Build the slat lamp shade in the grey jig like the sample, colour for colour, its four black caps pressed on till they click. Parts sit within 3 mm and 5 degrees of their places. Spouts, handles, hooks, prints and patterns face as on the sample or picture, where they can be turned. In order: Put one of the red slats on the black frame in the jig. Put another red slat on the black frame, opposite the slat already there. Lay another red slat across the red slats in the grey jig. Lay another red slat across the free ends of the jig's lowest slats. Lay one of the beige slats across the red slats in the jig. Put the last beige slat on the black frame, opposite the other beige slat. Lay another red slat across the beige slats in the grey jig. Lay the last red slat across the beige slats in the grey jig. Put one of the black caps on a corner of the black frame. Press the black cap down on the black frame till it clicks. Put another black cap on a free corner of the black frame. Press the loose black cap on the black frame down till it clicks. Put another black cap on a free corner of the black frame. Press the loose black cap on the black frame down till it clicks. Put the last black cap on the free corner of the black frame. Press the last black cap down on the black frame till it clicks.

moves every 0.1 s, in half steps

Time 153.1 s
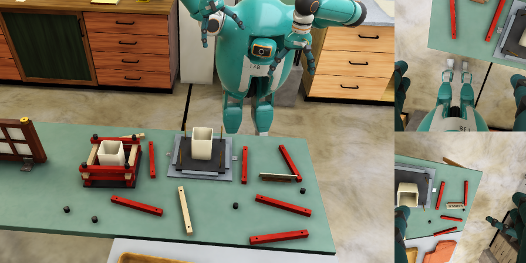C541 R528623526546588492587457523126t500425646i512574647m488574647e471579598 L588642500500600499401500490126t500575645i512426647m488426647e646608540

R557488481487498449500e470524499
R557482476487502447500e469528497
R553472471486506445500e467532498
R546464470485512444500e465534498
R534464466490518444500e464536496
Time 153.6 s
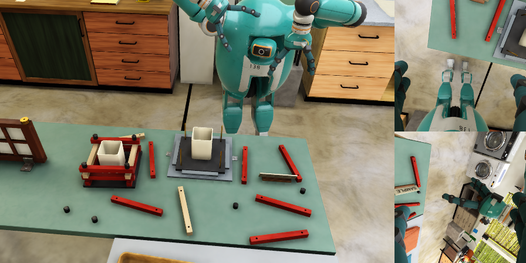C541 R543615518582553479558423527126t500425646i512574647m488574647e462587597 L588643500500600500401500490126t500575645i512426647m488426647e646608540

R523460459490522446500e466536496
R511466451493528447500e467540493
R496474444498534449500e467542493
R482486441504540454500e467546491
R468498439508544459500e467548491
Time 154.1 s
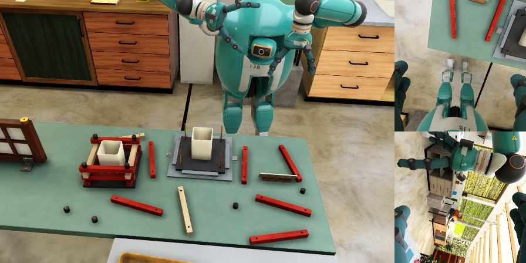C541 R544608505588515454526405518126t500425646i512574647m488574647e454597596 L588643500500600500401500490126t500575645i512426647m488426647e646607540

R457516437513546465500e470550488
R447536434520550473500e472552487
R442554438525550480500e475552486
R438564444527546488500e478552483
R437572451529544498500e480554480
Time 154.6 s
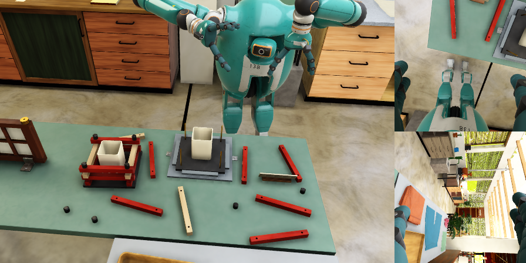C541 R528619486560510420505401491126t500425646i512574647m488574647e446611592 L588643500500600500401500490126t500575645i512426647m488426647e646608540

R436590460536540506500e482558475
R446592469538532511500e487558466
R457588478539522517500
R472590487541512523500
R486586497542502527500
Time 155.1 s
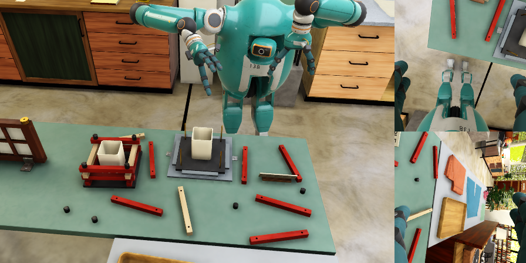C541 R516646480537548420514412454126t500425646i512574647m488574647e444625583 L588643500500600500401500490126t500575645i512426647m488426647e646607540

R504582509543490529500
R517576521544478531500
R525570531544468532500e523522438
R529560536541460534500e527508441
R527550537534454534500e528504444
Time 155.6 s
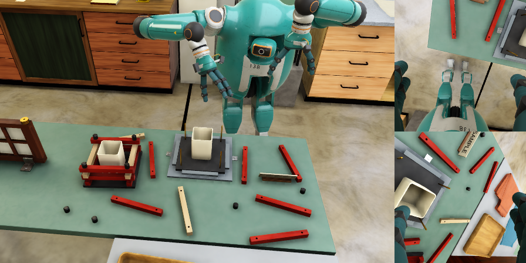C541 R522665488533583456553445435126t500425646i512574647m488574647e449633567 L588643500500600500401500490126t500575645i512426647m488426647e646607540

R518540532529454532500e531500447
R512532525525454531500e531494452
R504524518520456529500e529488459
R498522511516460526500e529486463
R493514505514464525500e527484469
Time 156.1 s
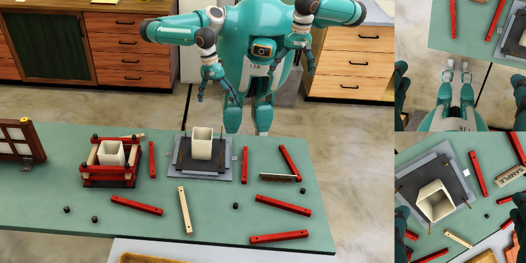C541 R523673494520597485587476457126t500425646i512574647m488574647e457631554 L588643500500600500401500490126t500575645i512426647m488426647e646607540

R491512504510468522500e524484474
R490510502510470520500e520484480
R487506499509474518500e519484482
R489504498508480514500e516486485
R491502499507484512500e513488489
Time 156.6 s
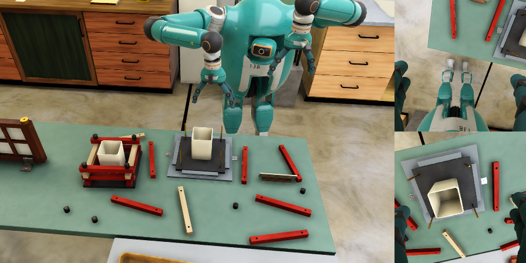C541 R520676494505600497597494478126t500425646i512574647m488574647e463627549 L588643500500600500401500490126t500575645i512426647m488426647e646607540

R491500499505486509500e510488492
R494500500503488507500e509492495
R494500500502492506500
hold
hold
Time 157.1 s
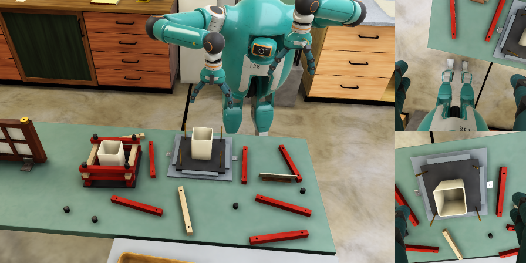C541 R518676495500600500599500486126t500425646i512574647m488574647e465625547 L588643500500600500401500490126t500575645i512426647m488426647e646607541

hold
hold
hold
R506506500t500505500i500495500m500495500 L507500502t500495500i500505500m500505500
R514516497t500512500i500488500m500488500 L518500502t500488500i500512500m500512500e519492504
R528532494t500511500i500489500m500489500 L535500502t500488500i500512500m500512500e536484510
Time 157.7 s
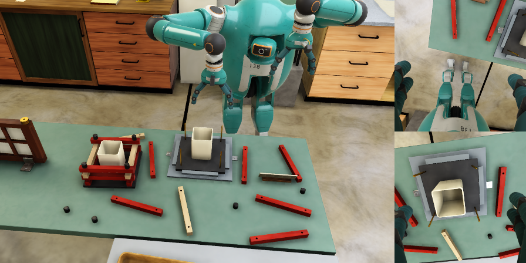C541 R519677494501600500599499485120t500431646i512567647m488567647e465626546 L589643500500600500400500490120t500569646i512432647m488432647e648607541

R540546491501500502500t500510499i500490499m500490499 L551498504t500490500i500511500m500511500e547480516
R553558488t500507500i500489500m500489500 L565498508t500493500i500511500m500511500e560480522
R561566486t500506500i500489500m500489500 L573498507t500495500i500511500m500511500e564488523
R563576487t500506500i500488500m500488500 L570504505t500495500i500511500m500511500
R563572485t500506500i500489500m500489500 L555500505t500494500i500511500m500511500
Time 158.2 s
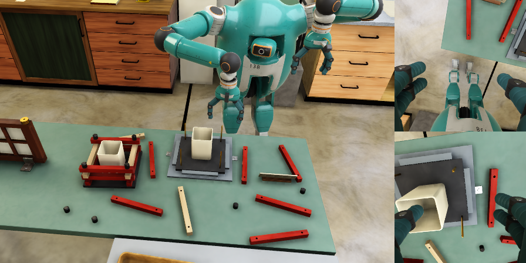C541 R534694491500600500599500486089t500444646i512550647m488550647e475635537 L606643501500600499401500490090t500557646i512450647m488450647e663604546

R562574487t500507500i500489500m500489500e548534469 L536498506t500492500i500511500m500511500
R560576488t500508500i500488500m500488500 L523500504t500491500i500511500m500511500
R557576487t500509500i500488500m500488500 Lt500491500i500512500m500512500
R553578488t500509500i500488500m500488500 L504502499t500491500i500512500m500512500
R543572490t500509500i500488500m500488500 Lt500492500i500512500m500512500
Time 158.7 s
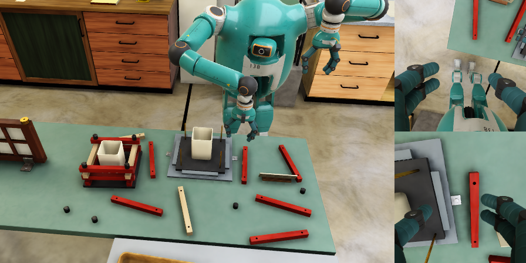C541 R549712488500600500599500486063t500455646i512534647m488534647e488646530 L612643502500600499401500490063t500545646i512465647m488465647e668604548

R531560492t500510500i500495500m500495500 Lt500491500i500506500m500506500
R518544496t500512500i500494500m500494500 Lt500489500i500506500m500506500
R508526499t500512500 Lt500488500
R502514499t500503499i500497499m500497499 Lt500494499i500502499m500502499
Rt500511496i500489497m500489497 Lt500492498i500508498m500508498
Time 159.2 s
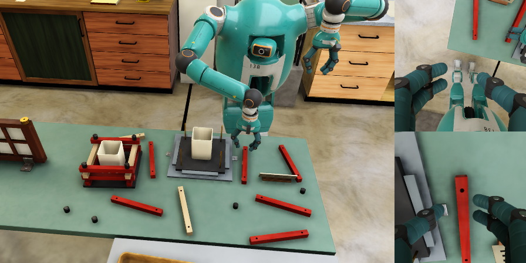C541 R555725487500600500599500486036t500471646i512524647m488524647e494652528 L612643502500600499401500490036t500529646i512476647m488476647e668604548

Rt500503500i500498500m500498500 Lt500496500i500501500m500501500
Rt500510498i500494499m500494499 Lt500494498i500504499m500504499
R501500502t500500501i500505501m500505501 Lt500498501i500498501m500498501
R503508503t500499501i500504501m500504501
R506520504 Lt500501501
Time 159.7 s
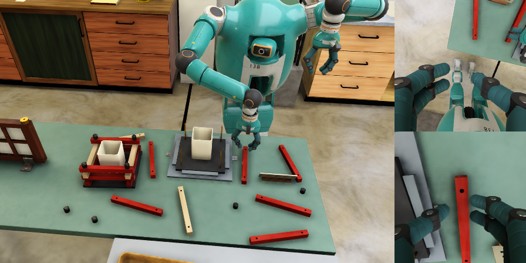C541 R555726487500600500599500486027t500477645i512521646m488521646e494652528 L612643502500600499401500490028t500524645i512478647m488478647e668604548

R506532504
R505538502t500503500i500496500m500496500 Li500499500m500499500
R503536501t500511500i500490500m500490500
R500528500t500507498i500494498m500494498e506508500
R500514500500498500500t500501500i500498500m500498500
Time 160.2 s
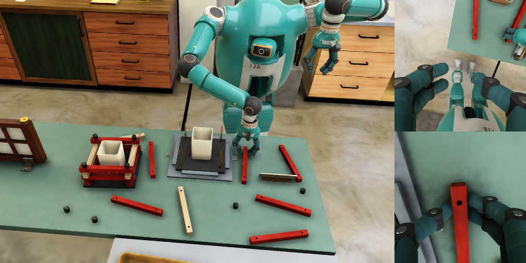C541 R556734488500600500599500486016t500483645i512516646m488516646e496657529 L612643502500600499401500490030t500524646i512477647m488477647e668604548

R500504500t500504499i500497499m500497499
Rt500515495i500488497m500488497
Rt500525488i500480492m500480492
R500498500t500528485i500478490m500478490
R500490500
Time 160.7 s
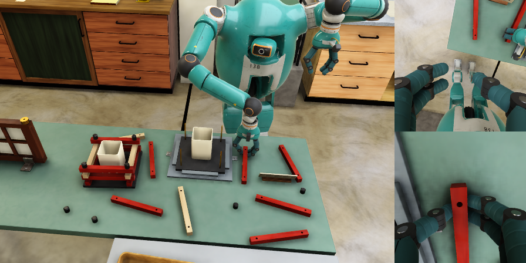C541 R556735488500600500599500487012t500485644i512514646m488514646e496657529 L612643502500600500401500490030t500524646i512477647m488477647e668604548

R500478500t500525486
R500470500500504500500t500525487i500479491m500479491
R500466500500508500500t500524488i500480491
R500462500500516500500
R500456500500524500500m500480491 L500500500
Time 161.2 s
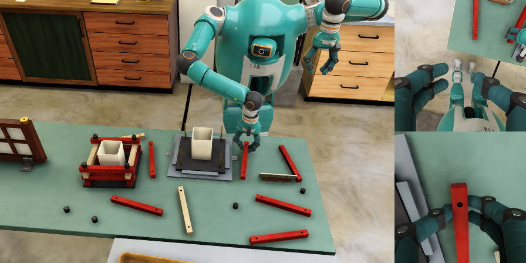C541 R556727488500600500598500480012t500485644i512514646m488514646e494653528 L612643502500600499401500490030t500524646i512477647m488477647e668604548

R502450499500532500500
R500444500500536500500t500523488
R500442500500536500500
R500442500501536502500
R500444500501536502500
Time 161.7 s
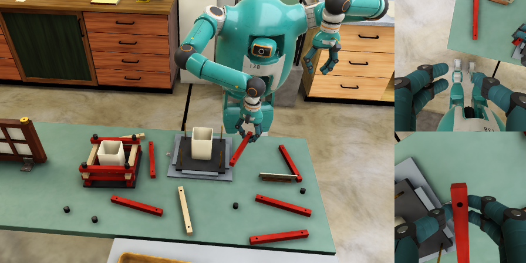C541 R556712488500600500586500450012t500485644i512514646m488514646e493646528 L612643502500600499401500490030t500524646i512477647m488477647e668604548

R498446501502538499500e496468500
R493450503502538499500
R489456504500536500500
R485464506500536500500
R481468505500536500500
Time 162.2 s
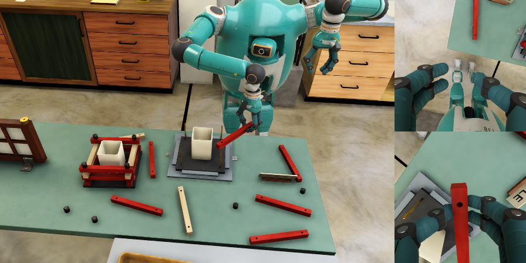C541 R554699489500600500564500423012t500485644i512514646m488514646e490639529 L612643502500600499401500490030t500524646i512477647m488477647e668604548

R472476506501536502500
R467482508501536502500
R463490510500536500500
R459496511500538500500
R454502513500538500500
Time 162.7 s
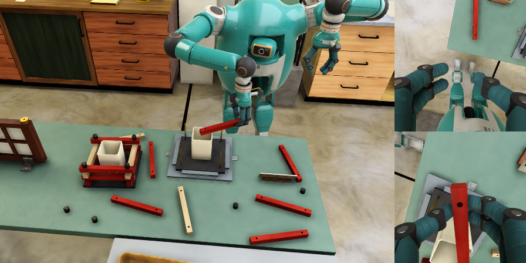C541 R545695491500600500533500406012t500485644i512514646m488514646e482637533 L612643502500600499401500490030t500524646i512477647m488477647e668604548

R449508513500536500500
R447512513502536499500
R447510513502536499500
R451508512501532502500e463490527
R459508511501526502500
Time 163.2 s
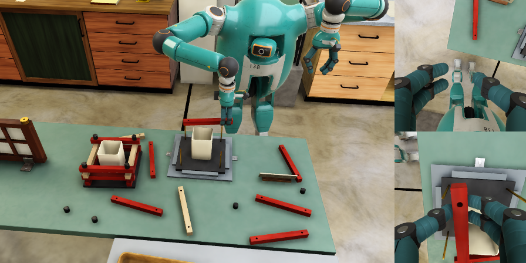C541 R531697494500600501501501400012t500485644i512514646m488514646e471636540 L612643502500600499401500490030t500524646i512477647m488477647e668604548

R473506508500518500500
R482504504500512500500
hold
hold
hold
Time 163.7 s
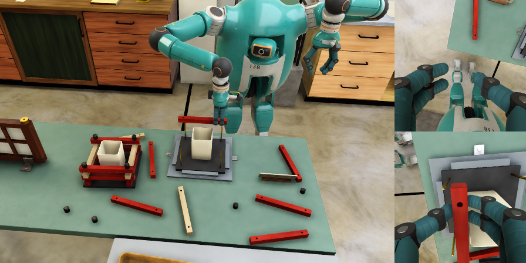C541 R526698496501600501490501400012t500485644i512514646m488514646e468636543 L612643502500600499401500490030t500524646i512477647m488477647e668604548

R501502508
R504508518499500503500
R506516528495500504500
R508522531495498504500
R505526524t500522489m500479490
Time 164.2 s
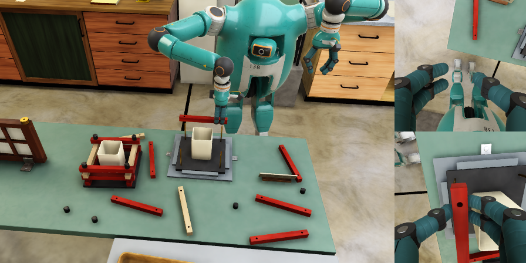C541 R528701501499600498491498400012t500485644i512514646m488514646e466636544 L612643502500600499401500490030t500524646i512477647m488477647e668604548

R502528512
R501522504500500500500
R500516500
R500514500
R500514500
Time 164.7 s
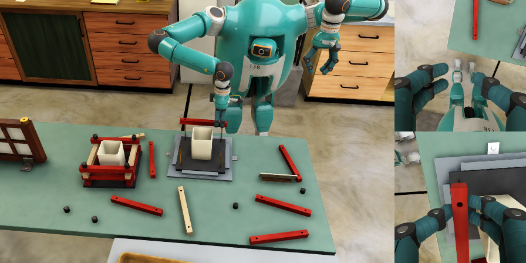C541 R528707502498600498491498400012t500485644i512514646m488514646e466639544 L612643502500600499401500490030t500524646i512477647m488477647e668604548

R500512500
R500510500
hold
hold
hold
R500508500
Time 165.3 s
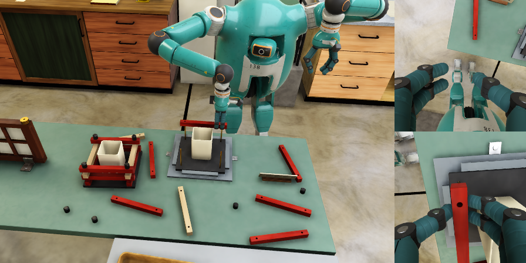C541 R528709502498600498491498400012t500485644i512514646m488514646e466640544 L612643502500600499401500490030t500524646i512477647m488477647e668604548

R500520500
R500532500
R497540499
R499544498498500501500
R500544500
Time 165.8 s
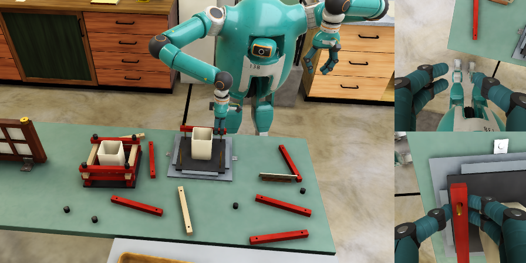C541 R528718502498600498492497400012t500485644i512514646m488514646e467645543 L612643502500600499401500490030t500524646i512477647m488477647e668604548

R499544498
R499544498
R499536498
R500526500t500517493i500484494m500484493e502506499
R498516501t500506498i500495498m500494498
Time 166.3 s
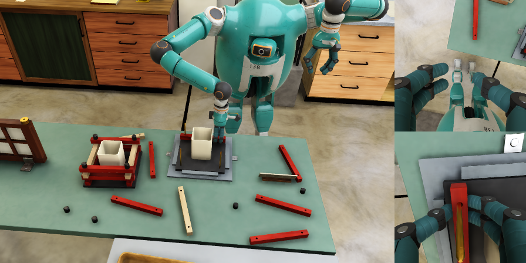C541 R528728502498600497492497400012t500485644i512514646m488514646e468650543 L612643502500600499401500490030t500524646i512477647m488477647e668604548

R500510500t500499500i500501500m500501500
R500506500t500498500i500502500m500502500
Rt500497500i500503500m500503500
Rt500497500i500504500m500504500
Rt500494500i500506500m500506500
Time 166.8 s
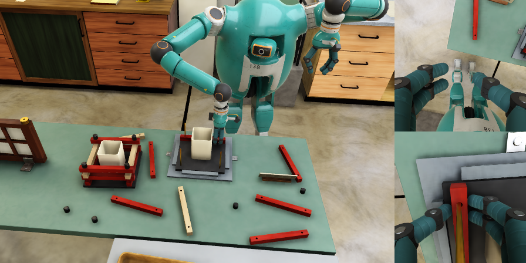C541 R528730502498600497492497400019t500481645i512518646m488518646e468650543 L612643502500600499401500490030t500524646i512477647m488477647e668604548

Rt500493500
hold
R500494500t500499500
R500482500
R500460500
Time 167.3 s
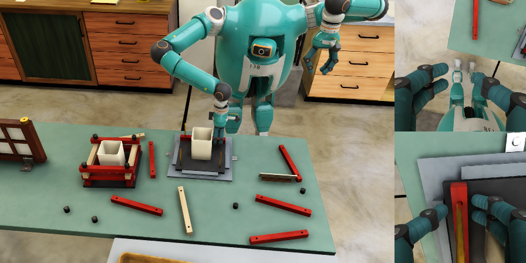C541 R528728502498600497492497400030t500476645i512522646m488522646e468649543 L612643502500600499401500490030t500524646i512477647m488477647e668604548

R500438500
R498418501
R501404502
R500406500
R500416500
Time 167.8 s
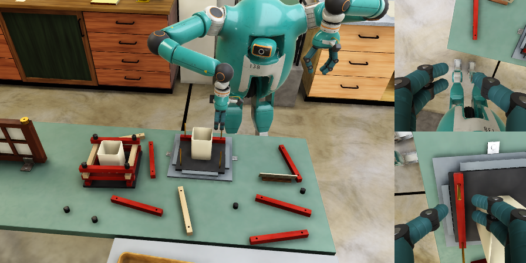C541 R528709502498600497491497400030t500476645i512522646m488522646e466639544 L612643502500600499401500490030t500524646i512477647m488477647e668604548

R500436500e498464505
R500458500
R500478500
hold
hold
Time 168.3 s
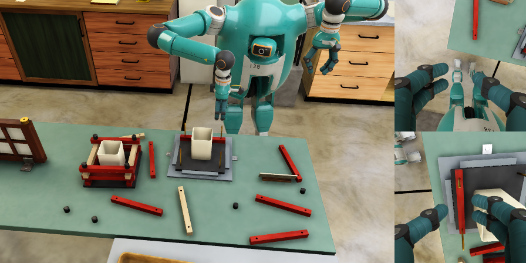C541 R528696502498600497491497400030t500476645i512522646m488523646e466633545 L612643502500600500401500490030t500524646i512477647m488477647e668604548

R500500500499500498500
hold
hold
B502499496
B508498487
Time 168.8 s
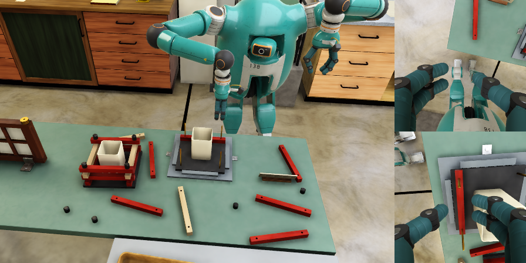C541 R527696502499600497491497400030t500476645i512522646m488523646e465633545 L612643502500600499400500490030t500524646i512477647m488477647e668604547

B515495474
B523492461
B530490451
B535488441
B539486434
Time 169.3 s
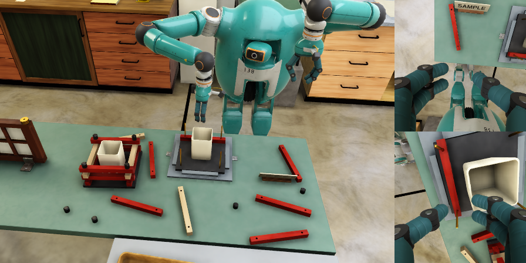C541 R507696498498600497476497403030t500476645i512522646m488523646e452633550 L590643485500600499400500506030t500524646i512477647m488477647e652604521

B542484428
B543484425
B543484425
B543484427
B541485431
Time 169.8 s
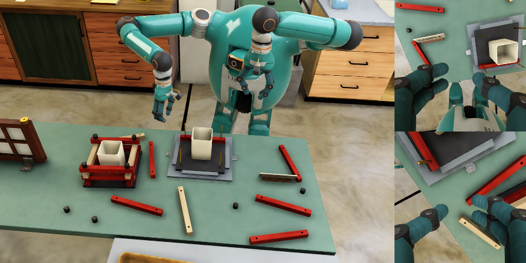C541 R469696499498600498450497414030t500476645i512522646m488523646e430633565 L545643463500600500406500533030t500524646i512477647m488477647e615604481

B537487436
B531489445
B525491457
B519493468
B512496480
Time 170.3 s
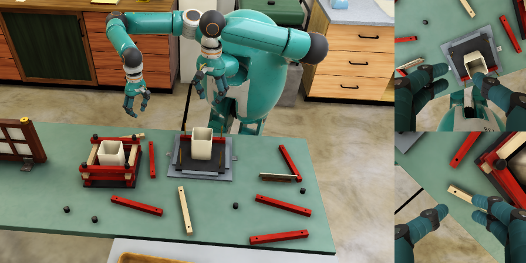C541 R443696506497600498434497425030t500476645i512522646m488523646e418633578 L511643456500600500414500551030t500524646i512477647m488477647e584604460

hold
hold
hold
hold
hold
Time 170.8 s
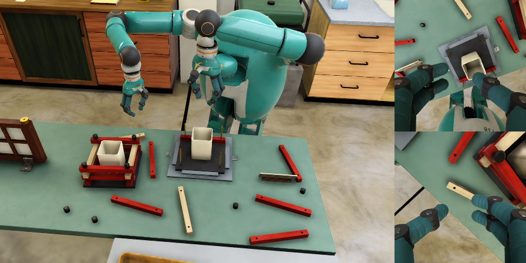C541 R442696507497600498433497426030t500476645i512522646m488523646e418633579 L510642456499600500414500552030t500524646i512477647m488477647e582604459

hold
hold
hold
L507506497500496500500
L515516491500490500500
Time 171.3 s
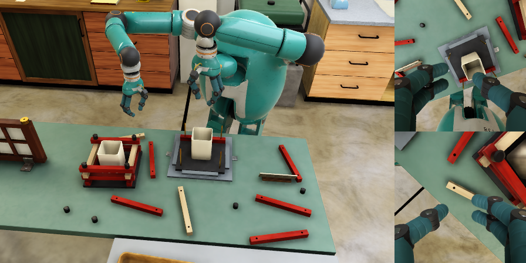C541 R442696507497600498433497426030t500476645i512522646m488523646e418633579 L510643456500600500414500551030t500524646i512477647m488477647e582604459

L531530484500482500500
L544542478500474500500
L557554474500468500500
L563560471500464500500
L567562469500462500500
